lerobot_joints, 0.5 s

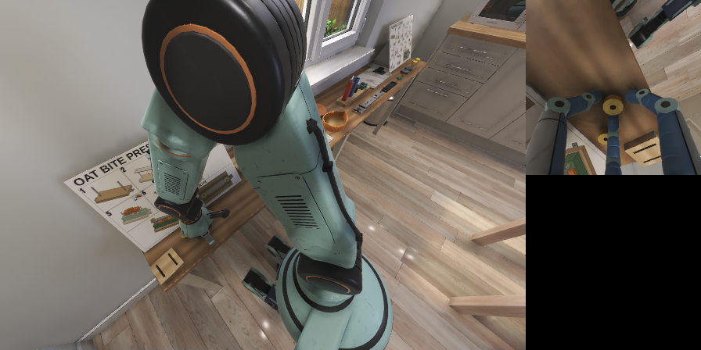R joints -18 11 133 -7 25 -86, 307 109 17, 1 1 -100, -33 94 1, 40, tips 0 -28 147, 24 14 146, -24 14 147. Torso joints 147. Base. Camera 26 151 628, 35 -48 -81, -81 -59 0
{"j1.pos": -17.8, "j2.pos": 11.4, "j3.pos": 132.6, "j4.pos": -6.7, "j5.pos": 24.6, "j6.pos": -85.8, "grip.pos": 28, "thumb_x.pos": 0.0, "thumb_y.pos": -28.3, "thumb_z.pos": 146.9, "index_x.pos": 24.4, "index_y.pos": 14.2, "index_z.pos": 146.4, "middle_x.pos": -24.3, "middle_y.pos": 13.8, "middle_z.pos": 146.7, "t1.pos": 147.4, "forward.pos": 0.0, "left.pos": 0.0, "turn_left.pos": 0.0}

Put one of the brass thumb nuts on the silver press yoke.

{"j1.pos": -17.8, "j2.pos": 11.4, "j3.pos": 132.6, "j4.pos": -6.8, "j5.pos": 24.6, "j6.pos": -85.8, "grip.pos": 7, "thumb_x.pos": 0.0, "thumb_y.pos": -19.4, "thumb_z.pos": 146.1, "index_x.pos": 17.8, "index_y.pos": 10.1, "index_z.pos": 145.6, "middle_x.pos": -16.5, "middle_y.pos": 9.6, "middle_z.pos": 145.9, "t1.pos": 147.4, "forward.pos": -0.1, "left.pos": 0.1, "turn_left.pos": 0.0}
